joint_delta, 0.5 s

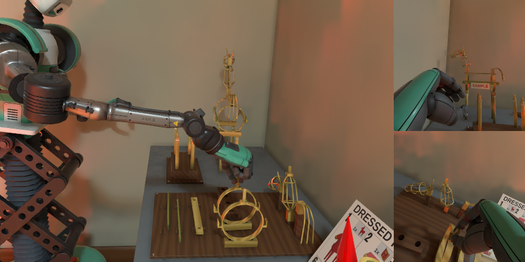R joints 70 55 -72 65 81 -33 15, 678 -365 159, 16 24 -96, 99 -7 15, 0, tips 15 36 124, 16 53 125, 6 43 71, -10 40 63, -21 39 57. L joints -51 1 23 131 149 -36 -94, 314 271 196, 79 -50 -35, -57 -38 -73, 13, tips 15 -33 124, 21 -61 125, 4 -61 125, -12 -62 122, -28 -63 109. Torso joints 252. Base. Camera 479 -1209 524, 9 96 -26, 100 -9 4

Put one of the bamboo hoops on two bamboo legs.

R517511508518493474513501t501512496i502489496m500500494r500500495l500501496 L500500500500500500500501t500500500i500500500m500500499r500501500
